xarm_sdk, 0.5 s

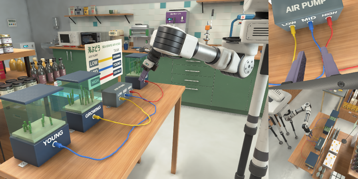R 699 -75 163, 47 0 -88, 0 -100 1, 31. Base. Camera 287 915 459, 40 -86 -32, -91 -42 -1
arm.set_servo_cartesian([698.7, -74.9, 163.4, 179.6, -28.2, 0.4])
arm.set_gripper_position(241)
base.move(0.0, 0.0, 0.0)

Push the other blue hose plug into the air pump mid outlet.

arm.set_servo_cartesian([694.2, -74.6, 166.8, 180.1, -28.1, 0.2])
base.move(0.2, 0.0, 0.0)
